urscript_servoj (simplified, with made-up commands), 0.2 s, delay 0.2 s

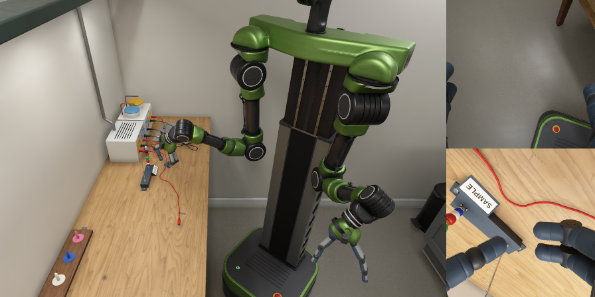R joints 36 -14 133 -33 -79 -133, 331 -481 103, 15 -17 -97, -6 98 -18, 24, tips 0 -21 129, 12 20 131, -12 20 131. L joints 43 -17 144 45 -113 70, 361 361 152, 47 25 -85, 22 -96 -16, 126, tips 0 75 145, 12 -74 147, -12 -74 147. Torso joints 665. Base. Camera 1005 406 961, -64 -51 -58, -64 77 3
right: servoj([0.6236, -0.2467, 2.3260, -0.5676, -1.3795, -2.3164])
right: rq_move(206)
right: set_thumb([0.000, -0.021, 0.129])
right: set_index([0.012, 0.020, 0.131])
right: set_middle([-0.012, 0.020, 0.131])
left: servoj([0.7580, -0.3035, 2.5168, 0.7910, -1.9756, 1.2169])
left: rq_move(0)
left: set_thumb([0.000, 0.075, 0.145])
left: set_index([0.012, -0.074, 0.147])
left: set_middle([-0.012, -0.074, 0.147])
set_torso([0.665])
set_base([0.000, 0.000, 0.0000])

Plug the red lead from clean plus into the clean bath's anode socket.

right: servoj([0.2880, -0.2853, 2.3547, -0.5729, -1.3843, -2.2728])
right: rq_move(205)
right: set_middle([-0.012, 0.020, 0.130])
set_base([0.000, 0.000, 0.0002])
